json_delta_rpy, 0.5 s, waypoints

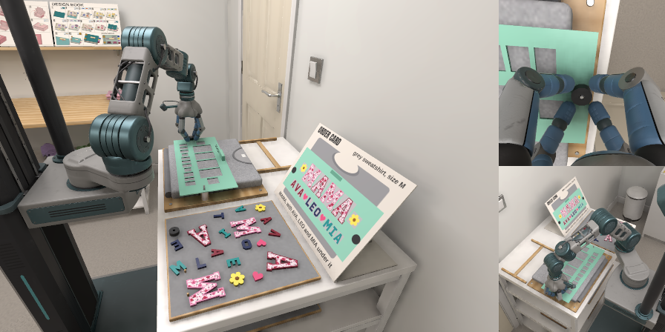R 369 292 69, 0 1 -100, 65 76 0, 32, tips 0 -25 157, 25 0 157, 0 25 157, -25 0 157. Base. Camera 307 -775 507, 26 83 -49, 96 -28 2

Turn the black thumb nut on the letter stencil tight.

{"arm": {"position": {"x": -0.1, "y": 0.0, "z": -0.1}, "rotation": {"roll": -0.3, "pitch": 0.0, "yaw": 68.2}, "thumb": {"thumb_x": 0.0, "thumb_y": 0.2, "thumb_z": -0.2}, "index": {"index_x": 0.1, "index_y": 0.0, "index_z": 0.0}, "middle": {"middle_x": 0.0, "middle_y": 0.1, "middle_z": 0.0}, "ring": {"ring_x": -0.4, "ring_y": 0.0, "ring_z": 0.1}}, "base": {"forward": 0.1, "left": 0.0, "turn_left": 0.0}}
